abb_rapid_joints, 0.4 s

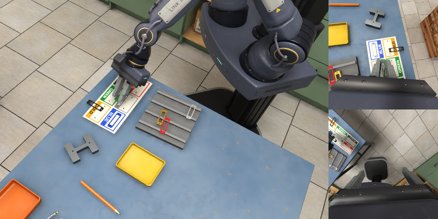R joints -16 14 3 93 -20 81 23, 421 -174 287, 0 0 -100, 0 -100 0, 110. L joints -44 57 -41 97 -20 19 64, 577 136 57, 44 23 -87, 46 -89 0, 16. Torso joints 514. Camera 701 684 811, -27 -50 -82, -94 32 11
T_ROB_R: MoveAbsJ [-16.2,13.5,2.6,92.8,-19.9,80.9,23.1], vmax, fine, tool0;
T_ROB_R: g_MoveTo 110.0;
T_ROB_L: MoveAbsJ [-43.5,57.4,-41.4,96.8,-20.0,19.4,63.5], vmax, fine, tool0;
T_ROB_L: g_MoveTo 16.2;
Set_torso [513.6];

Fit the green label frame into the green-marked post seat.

T_ROB_L: MoveAbsJ [-45.5,67.4,-43.3,84.9,-12.9,30.9,75.2], vmax, fine, tool0;
T_ROB_L: g_MoveTo 13.2;
